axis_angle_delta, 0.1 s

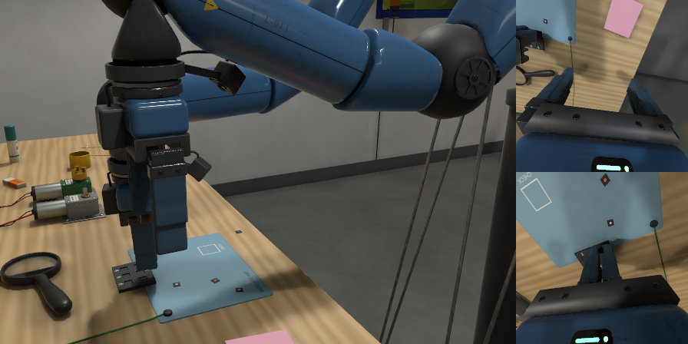R 605 -80 38, -4 1 -100, 23 97 0, 9. L 627 115 182, 0 0 -100, 0 100 0, 94. Camera 725 573 380, -39 -86 -31, -91 41 -1

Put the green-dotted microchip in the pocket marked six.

right position: 2.4 0.0 -0.2; rotation: 0.06 0.13 0.99 7.1; gripper: 0.7
left position: 0.0 0.0 0.0
